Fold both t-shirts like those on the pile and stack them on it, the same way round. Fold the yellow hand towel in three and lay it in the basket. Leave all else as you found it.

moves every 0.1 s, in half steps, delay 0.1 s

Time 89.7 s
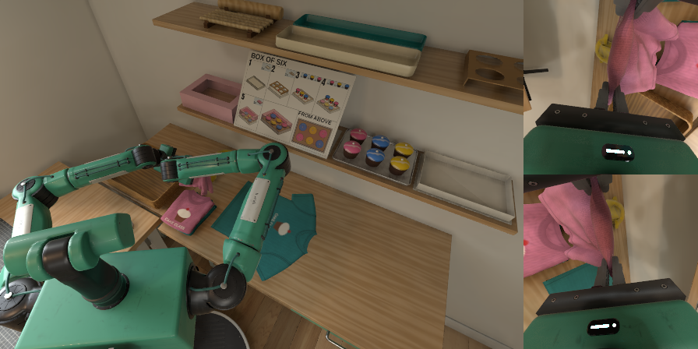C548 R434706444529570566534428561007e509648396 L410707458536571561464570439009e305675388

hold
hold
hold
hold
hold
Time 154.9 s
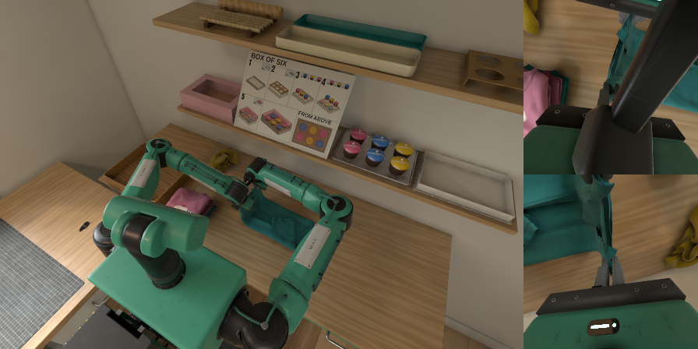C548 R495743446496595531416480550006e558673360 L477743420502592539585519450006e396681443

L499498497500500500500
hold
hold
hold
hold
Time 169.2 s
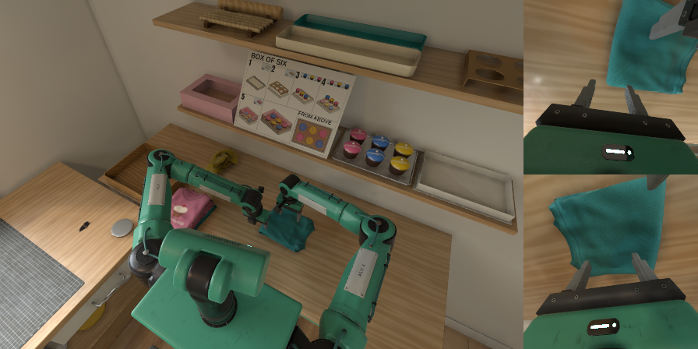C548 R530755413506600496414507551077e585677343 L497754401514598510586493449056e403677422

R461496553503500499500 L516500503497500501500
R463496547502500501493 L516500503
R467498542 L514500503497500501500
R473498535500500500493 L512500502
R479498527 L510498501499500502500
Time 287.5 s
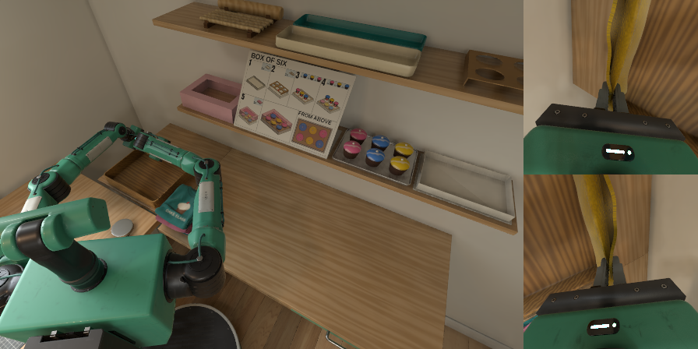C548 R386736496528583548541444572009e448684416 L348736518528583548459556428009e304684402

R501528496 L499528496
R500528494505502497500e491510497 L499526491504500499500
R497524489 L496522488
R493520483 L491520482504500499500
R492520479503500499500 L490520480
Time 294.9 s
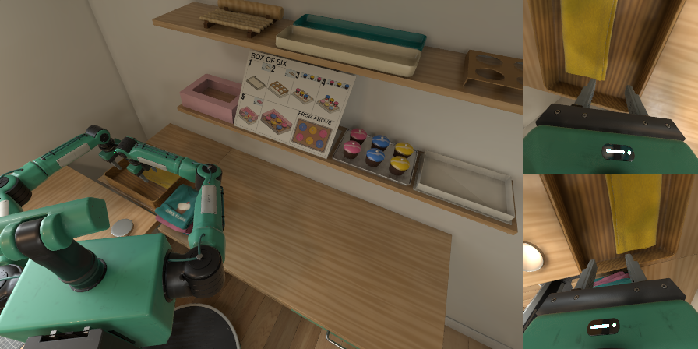C548 R366734459508599514548484586055e447690415 L327735481509599514453517413056e279676391

R518440472498496499500e515474505 L505450472497492501500
R520442471497496501507e522472505 L504448470498492499508
R523448470497496501500e528464505 L503450465498492499500
R523454468497494501505e530456504 L506450464498494499507e490472492
R530464466496494501500e539452502 L504456461497494501500
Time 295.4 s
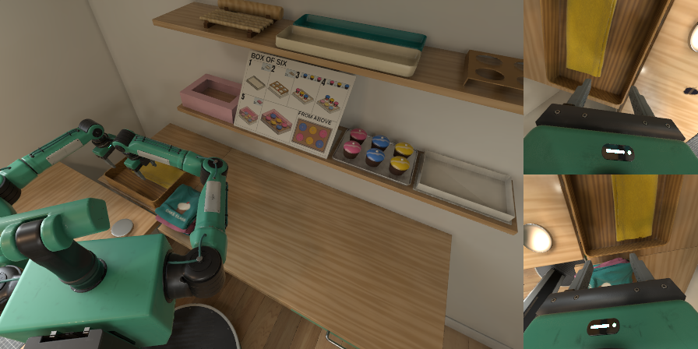C548 R371720453507599513544485588075e453683416 L328723474508599513459515410079e275670388

R536468461496494501504e542456501 L506460462497492501504
R545474454496494501500 L506468456496490501500
R551474447495494503504e563460495 L508470452496488501504e493496496
R559474442495496503500 L508472444496488501500e484488486
R567472438496496501505e574468487 L509472434496488501504e480484483
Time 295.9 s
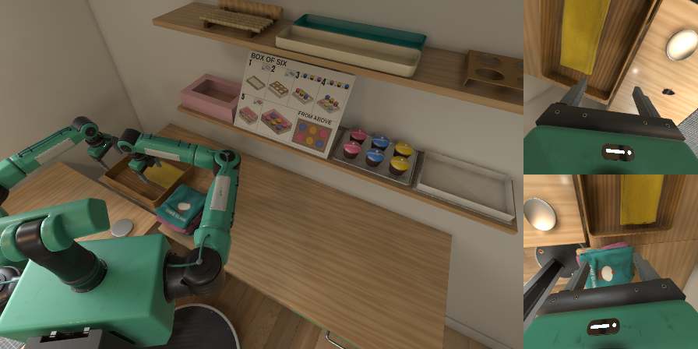C548 R381713442505599510540489591083e467672416 L329714464506599511467512406087e270665384

R570476435496494501500e575484485 L510472425495488503500e478480478
R573478433495494503504e578486480 L511476422495488503504
R575478432495494503500e583470473 L512474420495488503500
R576480430495494503505e580472470 L513476418493488502504
R575482432496494501500e576484468 L513478418494490500500
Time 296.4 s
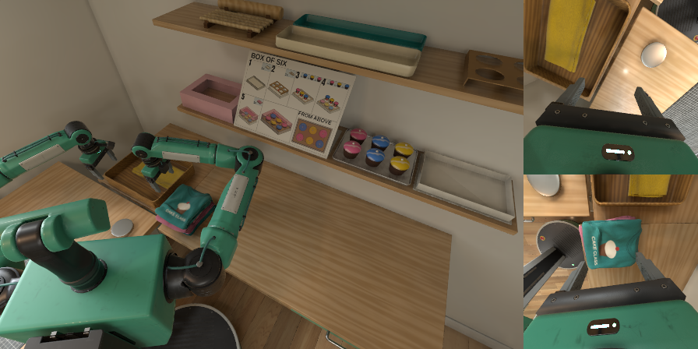C548 R400707426503600507535492593097e488665412 L332708445503600508477508403099e263660377

R572484435496494501504e572494467 L513480418496490501503
R568486440496494501500 L511482423495488503500
R563486445493494502505 L509484427495488503504
R556490451493494502500 L509486435493488502500
R548492457496494501504 L508490444494488500504
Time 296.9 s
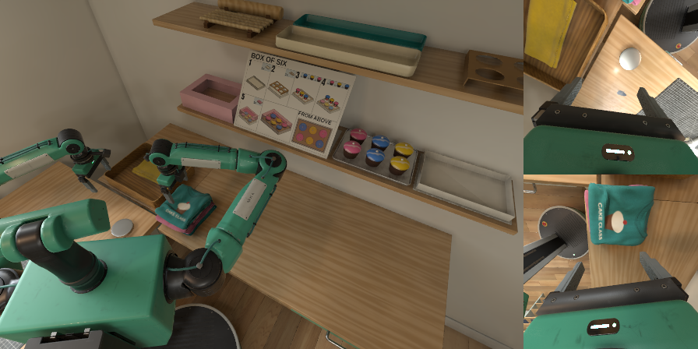C548 R417703411501600503530497595106e507662403 L335703425501600504488504401106e258658371

R539494466496494501500 L506492458496488501500
R527494475496496501500 L504494468496488501500
R515496486 L502496482
R506498494 L501498492497498501500
R501500498500498500500 L501498498
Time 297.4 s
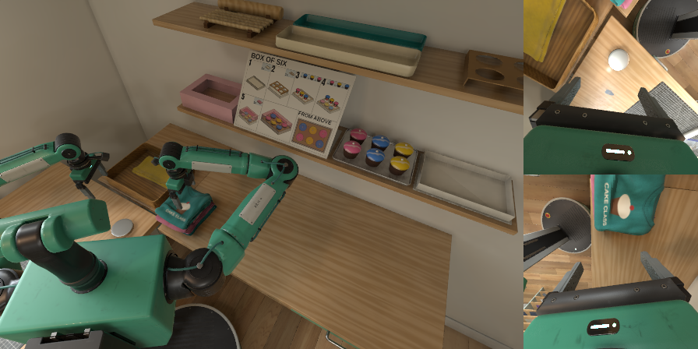C548 R425702405500600500527500596110e516663397 L336702417500600501496501400110e257657369

hold
hold
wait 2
R499498497
L499500497
hold
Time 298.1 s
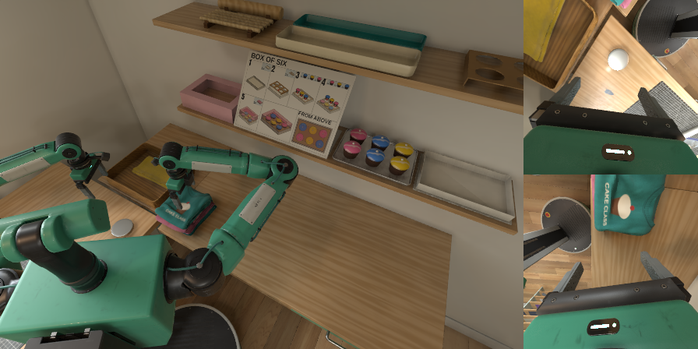C548 R424702405500600500526500597110e516664397 L336701417500600500496500400110e257657369

hold
hold
hold
hold
hold
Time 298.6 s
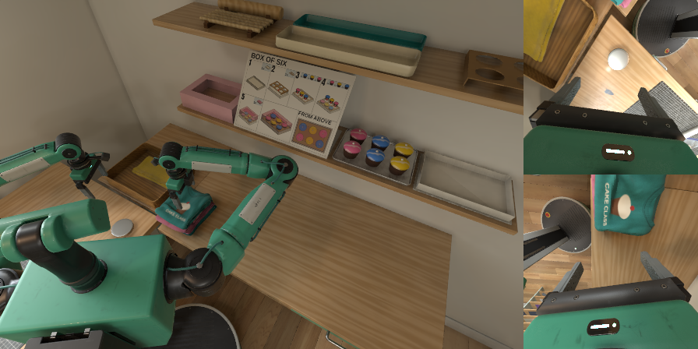C548 R424702405500600500526500597110e516664397 L336702417500600500496500400110e257657369

hold
hold
hold
hold
hold
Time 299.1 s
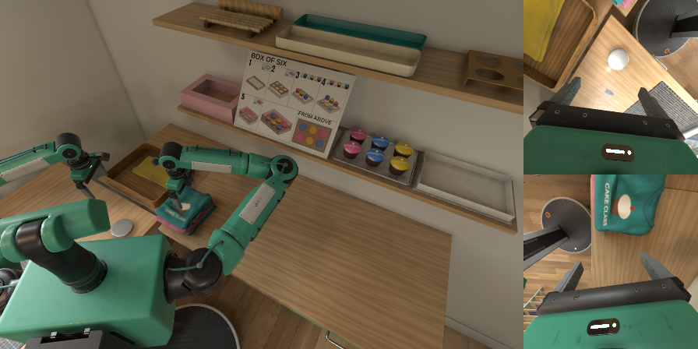C548 R424702405500600500526500597110e516664397 L336702417500600500496500400110e257657369

done
